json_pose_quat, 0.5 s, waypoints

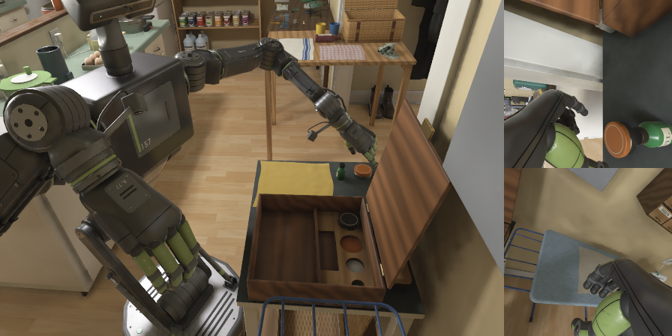R 452 -338 395, 0 0 -100, 100 0 0, 46, tips 15 16 124, 21 77 125, 4 77 125, -12 78 122, -28 80 109. L 537 445 82, 21 44 -87, -90 43 0, 52, tips 15 -1 124, 15 -92 126, 6 -44 74, -10 -40 66, -22 -39 60. Base. Camera 714 -523 761, -43 67 -60, 86 50 -5
{"right": {"position": [0.452, -0.338, 0.395], "rotation": [0.001, -0.707, -0.707, 0.000], "gripper": 0.046, "thumb": [0.015, 0.016, 0.124], "index": [0.021, 0.077, 0.125], "middle": [0.004, 0.077, 0.125], "ring": [-0.012, 0.078, 0.122], "little": [-0.028, 0.080, 0.109]}, "left": {"position": [0.537, 0.445, 0.082], "rotation": [0.216, -0.515, 0.818, 0.136], "gripper": 0.052, "thumb": [0.015, -0.001, 0.124], "index": [0.015, -0.092, 0.126], "middle": [0.006, -0.044, 0.074], "ring": [-0.010, -0.040, 0.066], "little": [-0.022, -0.039, 0.060]}, "base": [0.000, 0.000, 0.000]}

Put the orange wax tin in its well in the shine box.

{"right": {"position": [0.452, -0.338, 0.394], "gripper": 0.047}, "left": {"position": [0.539, 0.461, 0.067], "rotation": [0.220, -0.514, 0.817, 0.138], "little": [-0.021, -0.039, 0.060]}}
